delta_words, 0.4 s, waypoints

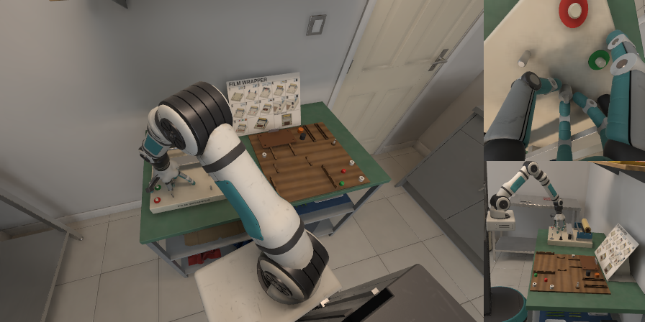R -308 751 504, -4 98 17, -22 -17 96, 26, tips 0 -20 145, 90 -29 145, 12 18 146, -12 18 146, -89 -29 145. Base. Camera 818, 0 77 64, 100 0 0

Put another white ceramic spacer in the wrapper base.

R right 4 up 17 near 3 tipaway 0 open 2t500499500i504499498m501501500r499502501l496499498 B500500500
